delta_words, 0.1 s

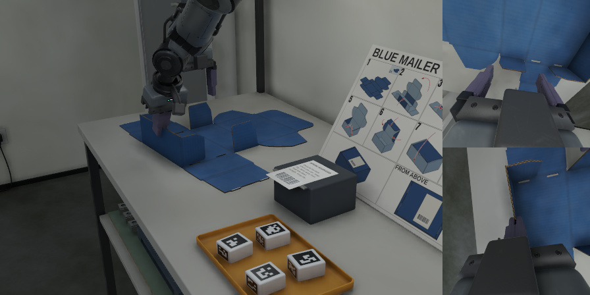R -169 439 1213, -24 91 34, 83 1 56, 3. L -88 413 1401, -1 100 -1, -83 -1 -56, 94. Base. Camera 511, -2 38 93, 100 4 0

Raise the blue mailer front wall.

R left 9 down 7 away 5 tipaway 0 close 3 L left 7 down 2 away 4 tipaway 0 B500500500
